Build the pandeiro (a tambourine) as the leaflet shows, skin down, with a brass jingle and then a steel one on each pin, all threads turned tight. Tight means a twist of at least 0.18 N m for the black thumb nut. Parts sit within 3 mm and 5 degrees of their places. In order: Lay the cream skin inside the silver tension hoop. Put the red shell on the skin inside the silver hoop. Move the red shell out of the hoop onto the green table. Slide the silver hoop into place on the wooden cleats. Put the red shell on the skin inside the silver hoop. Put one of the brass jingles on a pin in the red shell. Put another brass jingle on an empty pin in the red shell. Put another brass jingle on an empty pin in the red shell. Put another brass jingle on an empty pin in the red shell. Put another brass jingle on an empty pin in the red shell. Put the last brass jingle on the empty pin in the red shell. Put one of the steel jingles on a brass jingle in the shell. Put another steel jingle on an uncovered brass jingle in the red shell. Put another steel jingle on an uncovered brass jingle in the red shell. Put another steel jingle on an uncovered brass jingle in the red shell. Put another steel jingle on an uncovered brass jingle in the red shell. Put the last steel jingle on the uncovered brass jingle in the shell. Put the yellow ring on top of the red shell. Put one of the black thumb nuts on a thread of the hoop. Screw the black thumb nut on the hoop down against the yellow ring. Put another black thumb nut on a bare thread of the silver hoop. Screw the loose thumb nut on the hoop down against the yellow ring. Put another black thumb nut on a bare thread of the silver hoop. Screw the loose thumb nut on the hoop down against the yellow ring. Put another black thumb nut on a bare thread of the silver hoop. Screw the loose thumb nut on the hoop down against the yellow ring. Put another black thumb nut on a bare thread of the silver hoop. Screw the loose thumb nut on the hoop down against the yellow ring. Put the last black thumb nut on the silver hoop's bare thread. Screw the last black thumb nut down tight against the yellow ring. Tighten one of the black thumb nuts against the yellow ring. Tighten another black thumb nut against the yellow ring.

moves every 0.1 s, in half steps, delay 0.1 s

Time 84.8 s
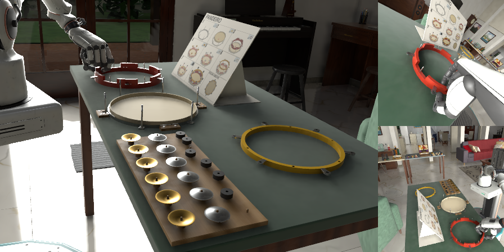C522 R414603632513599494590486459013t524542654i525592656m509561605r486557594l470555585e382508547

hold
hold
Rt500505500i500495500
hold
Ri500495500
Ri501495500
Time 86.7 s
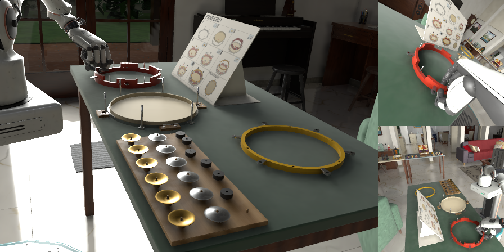C522 R414603632513599494590486459000t524555654i526581655m509562601r486557591l470556582e382508547

Rt503516492m500500496r499500496l501501496
Rm500500496r499500496
Rm500500496r500501496l500501497
Ri503485492m500500496r500501496l500501497
R501496498m500500496r500501496l500501497
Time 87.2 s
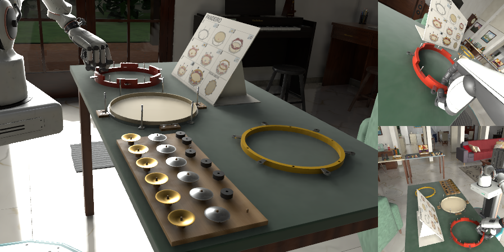C522 R414603632512599494590486459000t524555654i526581655m510562595r486558585l470557577e382508547

R501492498m500501496r500501496l500501497
R499488497
R499482497m500502498r499502498l500501498
R499476496
R501470496
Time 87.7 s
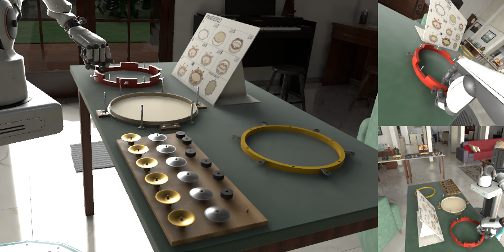C522 R414601632512599494590487459000t524555654i526581656m510563590r486559580l469559573e382506547

R501474496m500500499r500502499
R501484498
R499494497499500497500
hold
hold
